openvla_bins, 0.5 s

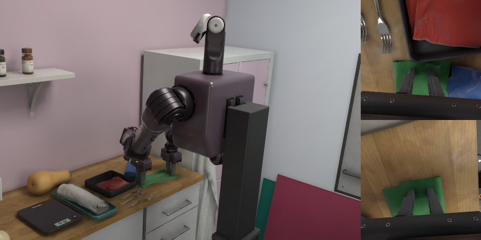R -49 268 2014, -3 95 31, 67 26 -70, 25. L -192 294 1892, -7 96 28, -64 -26 72, 25. Base. Camera 1708, 6 -96 -27

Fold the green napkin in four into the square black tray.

125 127 130 128 127 129 87 126 127 131 128 129 127 88 128 128 128
